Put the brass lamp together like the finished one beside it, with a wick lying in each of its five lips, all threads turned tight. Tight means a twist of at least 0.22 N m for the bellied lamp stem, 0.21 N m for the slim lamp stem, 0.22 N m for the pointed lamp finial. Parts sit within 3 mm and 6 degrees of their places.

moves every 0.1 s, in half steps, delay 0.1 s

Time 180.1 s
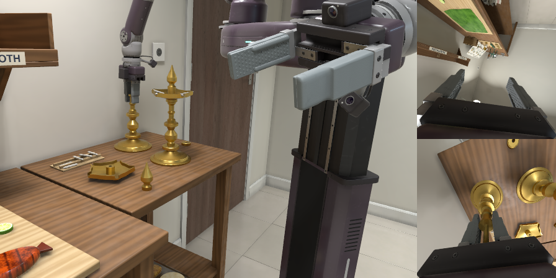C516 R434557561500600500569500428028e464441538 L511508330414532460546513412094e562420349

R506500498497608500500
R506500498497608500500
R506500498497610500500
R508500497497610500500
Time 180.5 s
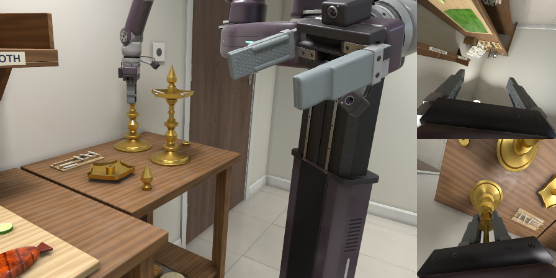C516 R434558562500600500498500400028e464441538 L511507330414532460546513412094e562420349

R506500495497610500500
R506500495497608500500
R506498495497608500500
R506498495497610500500
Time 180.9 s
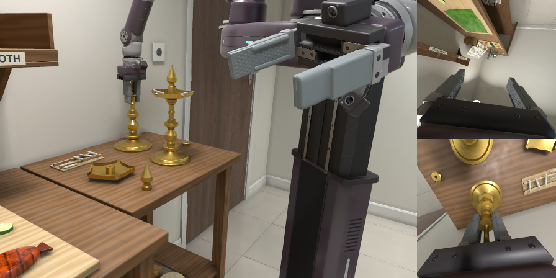C516 R434558562500600500427500432028e464441538 L511507330414532460546513412094e562420349

R504498495497610500500
R504498495500610500500
R504498495500608500500
R504498495498610501500
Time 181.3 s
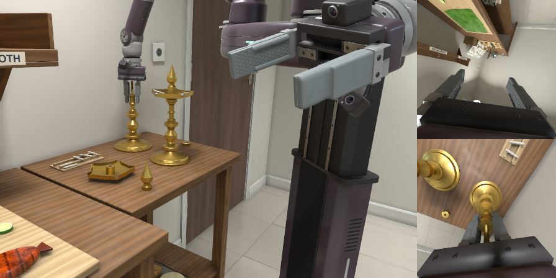C516 R434558562500600499400500494028e464441538 L511507330414532460546513412094e562420349

R504498495498610501500
R502498496497608500500
R502498496497608500500
R502500496498610501500
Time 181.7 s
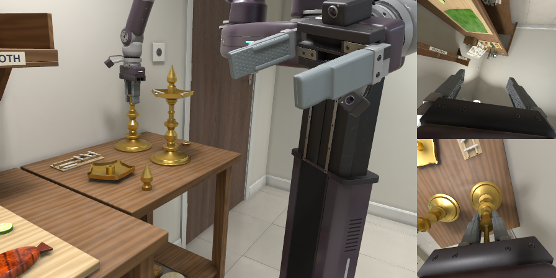C516 R434558562500600500432500574028e464441538 L511507330414532460546513412094e562420349

R502500496500602500500
R502500496500566500500
hold
hold
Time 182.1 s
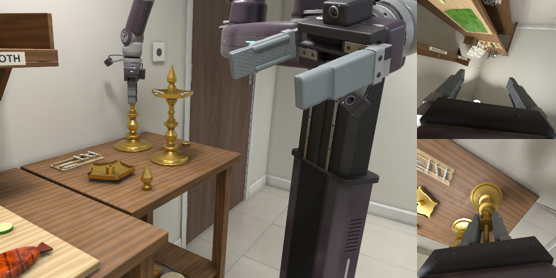C516 R434558562500600500493500600028e464441538 L511507330414532460546513412094e562420349

hold
R502498499500500500500
hold
hold
hold
R502498499500500500500
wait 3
R502498499500482500511
R502498496500460500500
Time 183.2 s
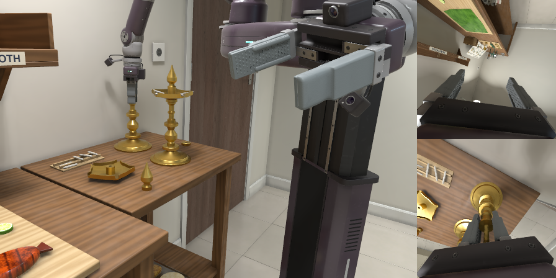C516 R434558562500600500495500600028e464441538 L511507330414532460546513412094e562420349

R502498496500432500500
R502498499502408499500
R501500502502394499500
R500500500500390500500
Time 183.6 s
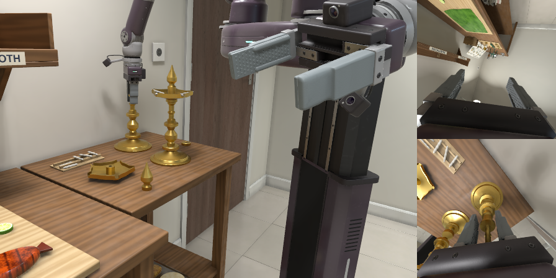C516 R434558561500600500460500592039e464441538 L511508330414532460546513412094e562420349

R502498499500390500500
R503498500501392502500
R503498500501392502500
R502500499502390499500
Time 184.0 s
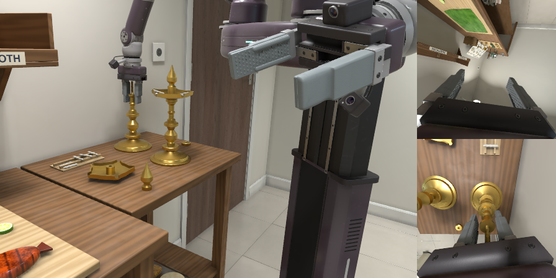C516 R434558561500600500404500527039e464441538 L511507330414532460546513412094e562420349

R502498499502392499500
R502498499502392499500
R501498502500390500500
R500500500500390500500
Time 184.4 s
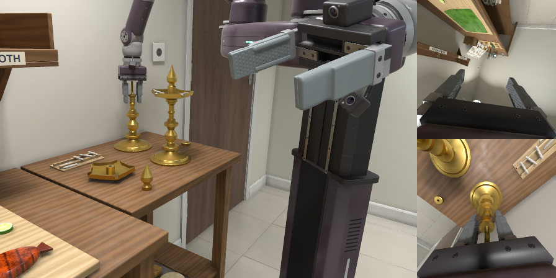C516 R434558561500600500413500451039e464441538 L511507330414532460546513412094e562420349

R502500499501392502500
R502498499503392500500
R503498500503390500500
R500498500502390499500
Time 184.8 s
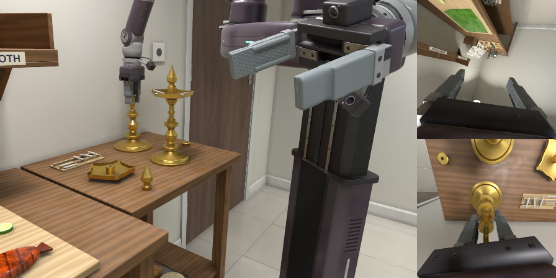C516 R434558561500600500474500404039e464441538 L511507330414532460546513412094e562420349

R500498500500392500500
R500498500500392500500
R503498500501392502500
R503498500503390500500
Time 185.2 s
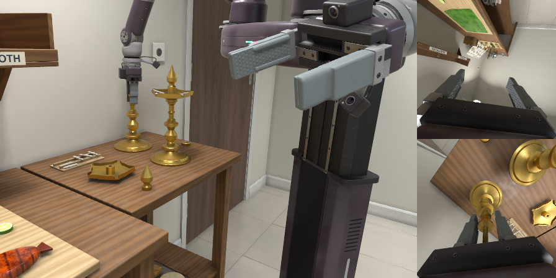C516 R434558561500600499550499414039e464441538 L511508330414532460546513412094e562420349

R503498500503390500500
R500498500503392500500
R500498500500392500500
R500498500500392500500
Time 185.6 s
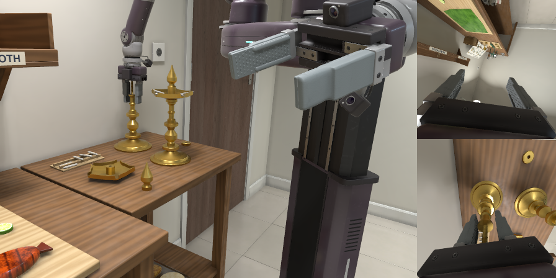C516 R434558561500600500597500475039e465441538 L511508330414532460546513412094e562420349

R502500499501392502500
R502500499503398500500
R503498500502434499500
R501498502500474500500
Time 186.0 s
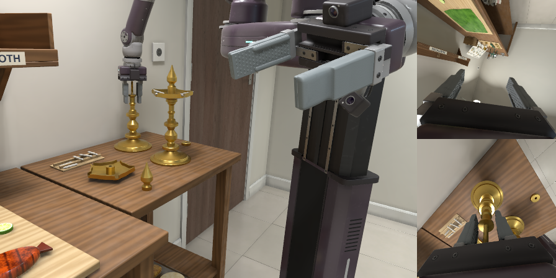C516 R434558561500600500587500549039e465442538 L511507330414532460546513412094e562420349

R500498500
R502498499500502500461
hold
R502498499500500500500
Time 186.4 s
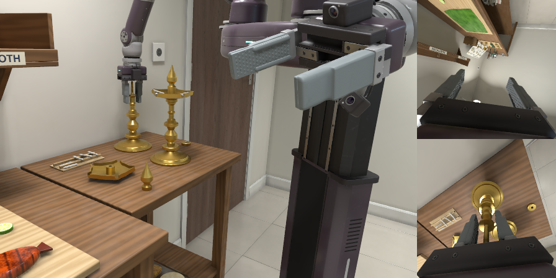C516 R434558561500600500581500559035e465441538 L511507330414532460546513412094e562420349

hold
R502498499500502500500
R502498499500518500500
R502498499500534500500
R502498499498542501500
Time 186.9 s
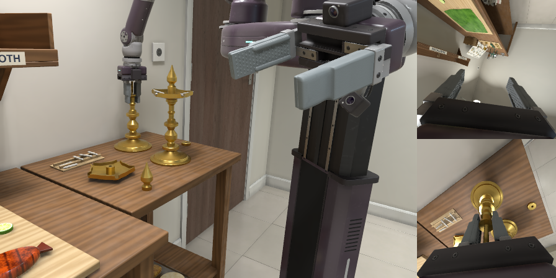C516 R434558561500600500584500555027e465441538 L511507330414532460546513412094e562420349

R502498499498544501500
R502498499498542501500
R502498499500542500500
R503498500500544500500
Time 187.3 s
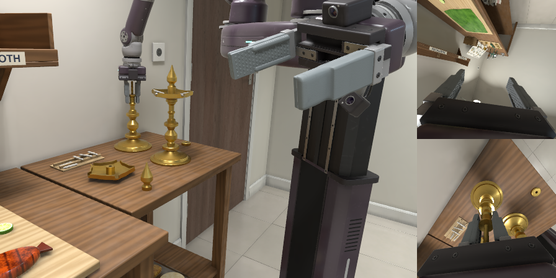C516 R434558561501600500596500527027e465441538 L511507330414532460546513412094e562420349

R503498500498544501500
R503498500498542501500
R503498500500542500500
R503498500500542500500
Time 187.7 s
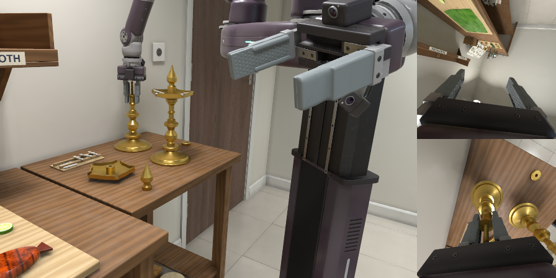C516 R434558561500600499600500496027e465441538 L511508330414532460546513412094e562420349

R503498500500542500500
R503498500500544500500
R504498499500544500500
R504498499498542501500
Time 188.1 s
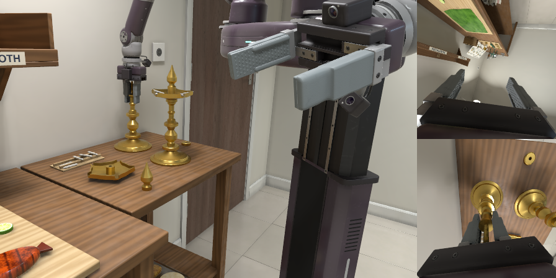C516 R434558561500600500595499469027e464442538 L511508330414532460546513412094e562420349

R504498499498542501500
R504498499500544500500
R504498499500542500500
R504498499500542500500
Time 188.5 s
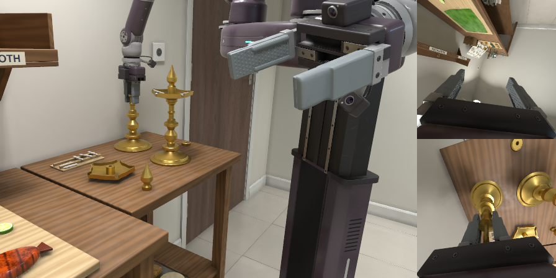C516 R434558561500600500578500438027e465441538 L511508330414532460546513412094e562420349

R504498499500542500500
R504498499500544500500
R506498498498542501500
R503498500500488500500
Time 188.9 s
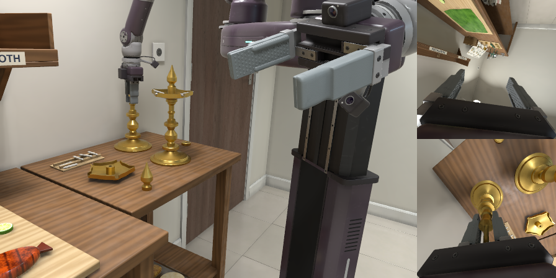C516 R434558561500600500556500417027e464441538 L511508330414532460546513412094e562420349

hold
R502498499
hold
hold
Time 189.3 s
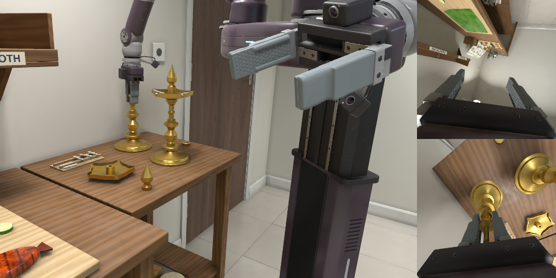C516 R434558562500600500560500420028e465442538 L511507330414532460546513412094e562420349

R502498499500506500500
R502498499500514500500
R500498497500520500500
R500498497500520500500
R502498499500514500500
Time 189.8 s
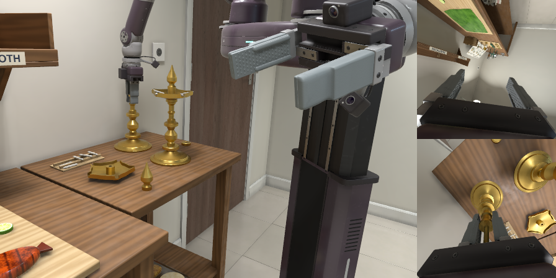C516 R434558562500600500556500417027e464442538 L511507330414532460546513412094e562420349

R502498499
hold
hold
hold
R502498499500510500500
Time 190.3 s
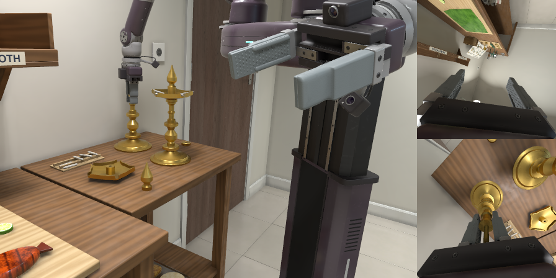C516 R434558562500600500550500414027e464442538 L511507330414532460546513412094e562420349

R502498499500516500500
R502498499500514500500
hold
hold
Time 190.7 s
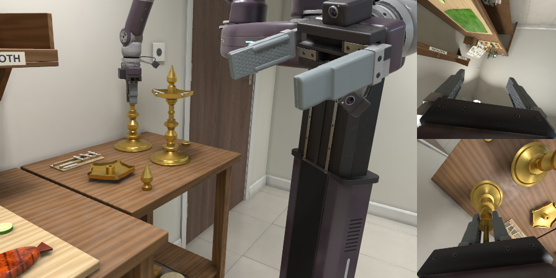C516 R434558561501600500544500410028e464442538 L511507330414532460546513412094e562420349

hold
hold
R502498499500502500517
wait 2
R503498500
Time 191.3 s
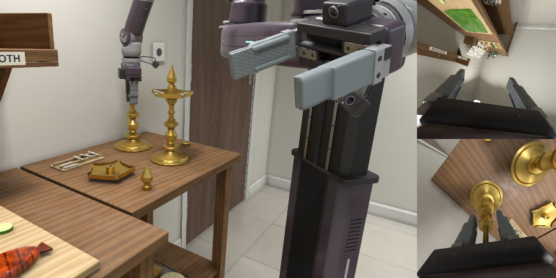C516 R434558561501600500544500410044e464442538 L511507330414532460546513412094e562420349

hold
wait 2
R500472500502496503500
R502446503505490506500
R511430517515468516500
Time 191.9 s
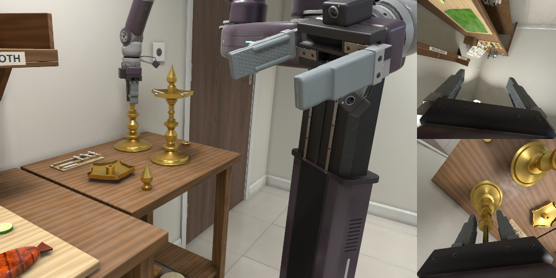C516 R434556561500600501544500410044e465440537 L511507330414532460546513412094e562420349

R523434533527448522500
R540468552535436519500
R554510567536432510518
R561544567529430498500
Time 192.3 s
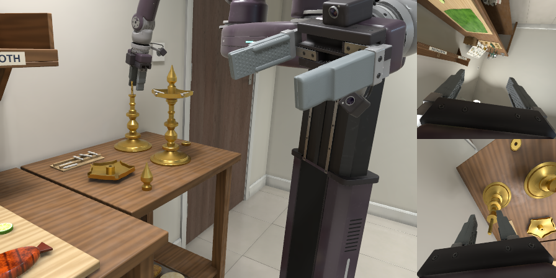C516 R438545568485598514569521431044e473427537 L511508330414532460546513412094e562420349

R563560560525430486500
R569568551521428481500
R575568536521430479500
R580566519520430477500
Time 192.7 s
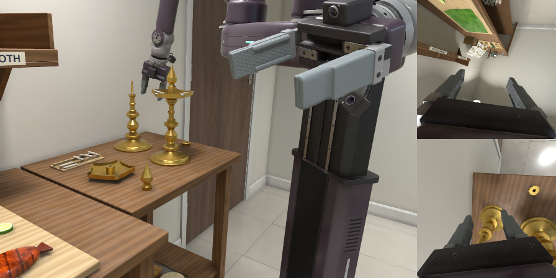C516 R451556579480596522595525479062e480436545 L511507330414532460546513412094e562420349

R584564504519430478500
R582566492518430481500e557564486 Le502500499
R579566485520430487500
R572568483525430496500
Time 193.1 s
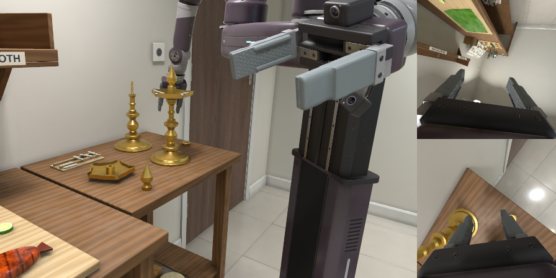C516 R467570580482595524595510531062e492450544 L511507330414532460546513412094e562420349

R563568484527434502500
R545562486522452503500
R526550491515472503500
R512530496508488501500
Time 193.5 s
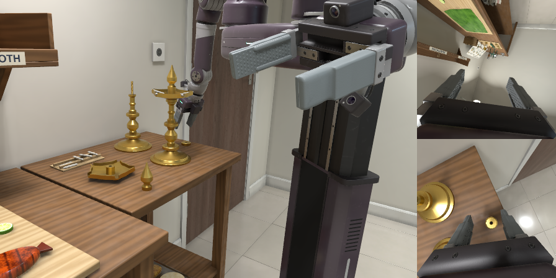C516 R480584576470591529571502570062e504464542 L511507330414532460546513412094e562420349

hold
hold
hold
hold
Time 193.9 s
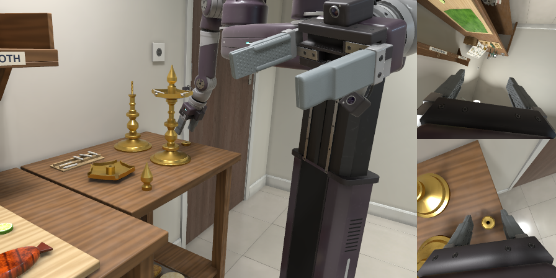C516 R482588576467590530567500574062e506468542 L511507330414532460546513412094e562420349

hold
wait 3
R498500501
hold
hold
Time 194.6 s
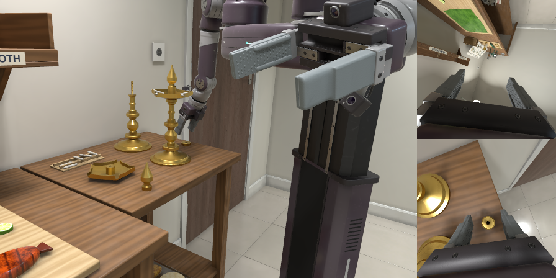C516 R481588576467590530567500574062e506468542 L511507330414532460546513412094e562420349

R499500498
hold
R500502500500500500492
R503516498
R505532494
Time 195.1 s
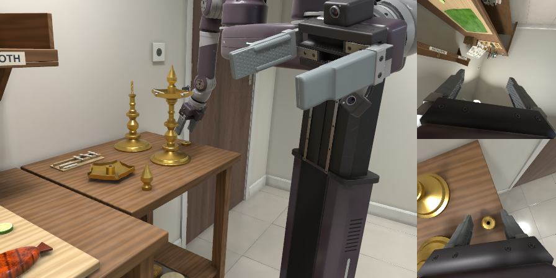C516 R481588576467590530567500574054e506469542 L511507330414532460546513412094e562420349

R506542491498500501500
R505542494
R504534495
R500524497
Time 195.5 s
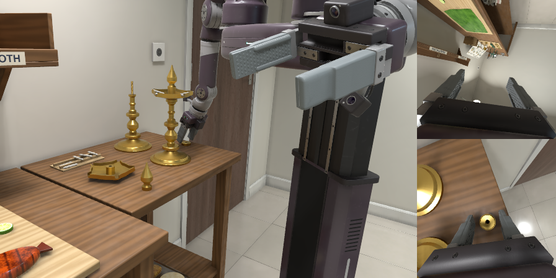C516 R482597574467590529567501574054e506476543 L511507330414532460546513412094e562420349

R500512500
hold
hold
hold
R499500498500502500460
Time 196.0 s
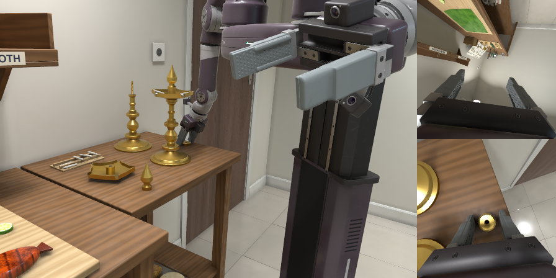C516 R483599574467590530567500574054e506479543 L511508330414532460546513412094e562420349

R499500498500500500460
R499500498500500500462
R500500500
hold
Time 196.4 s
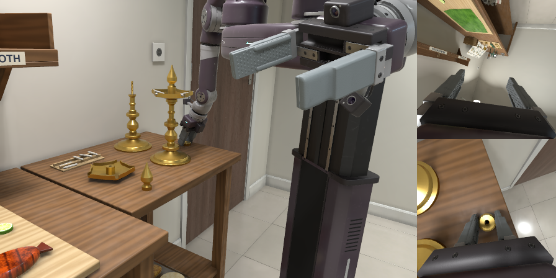C516 R482599574467590530568500574037e506479542 L511507330414532460546513412094e562420349

hold
R497474500
R496446501500498500500
R484420505500494500500e490424510 Le498500501
R469408506500490500500
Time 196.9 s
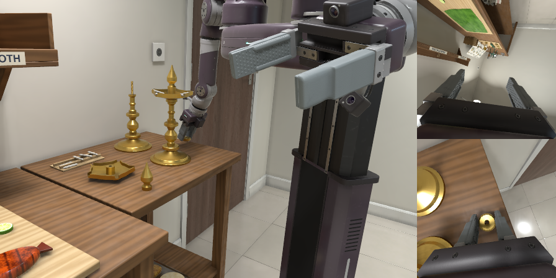C516 R482592574467590530567500574037e506474542 L511507330414532460546513412094e562420349

R453406511500488500500
R443412511498488501500
R434416513498488501500
R429418512500488500500
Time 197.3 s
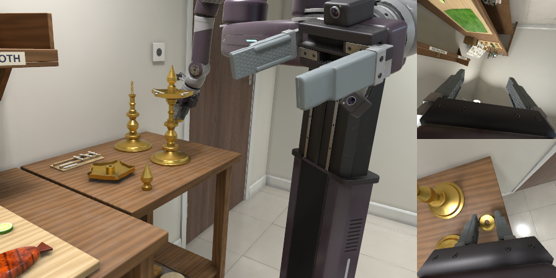C516 R472574577465590527561500579037e502457543 L511507330414532460546513412094e562420349

R428418505500488500500
R432416494498488501500
R437416480500488503500
R442416467500488503500
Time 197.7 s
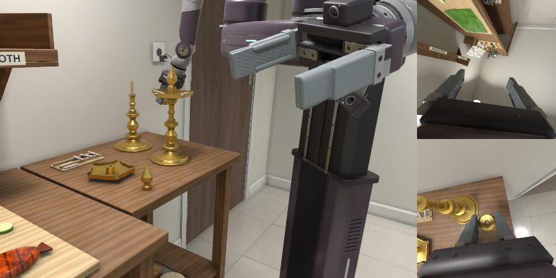C516 R458557577463590524555500584037e494442541 L511507330414532460546513412094e562420349

R448418454500488500500
R453420445500488500500
R455422438498486501500
R459430436498488501500
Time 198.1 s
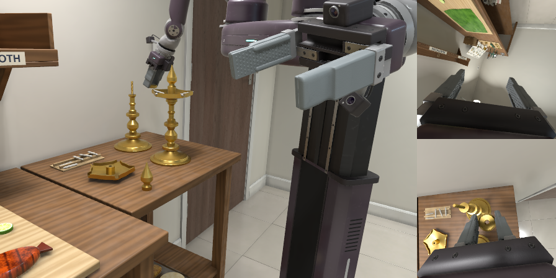C516 R449542570461590522549499587037e490427534 L511507330414532460546513412094e562420349

R466450446498490501500
R474470459
R486486478498496501500
hold
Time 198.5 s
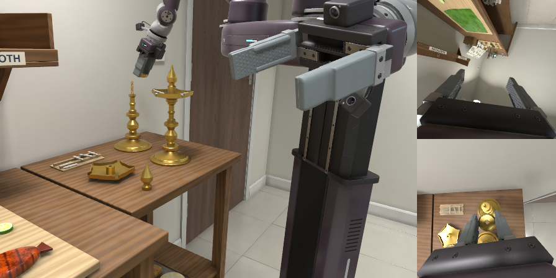C516 R441531558460589519543500590037e489418526 L511508330414532460546513412094e562420349

hold
hold
hold
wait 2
R486498505
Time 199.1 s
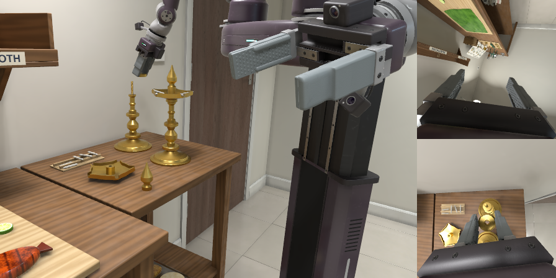C516 R441531558459589518542501591037e489417526 L511508330414532460546513412094e562420349

R471498512
R465502517
R465506517
R473510513
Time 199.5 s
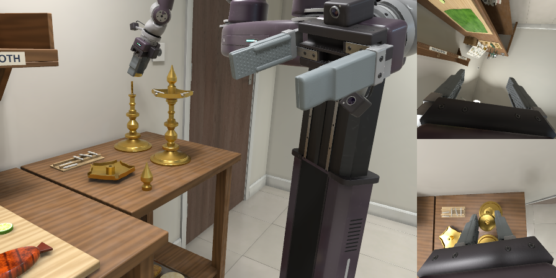C516 R436532560460590518542501591037e485418528 L511508330414532460546513412094e562420349

R480512510
R489512506
R495512504
R500514500
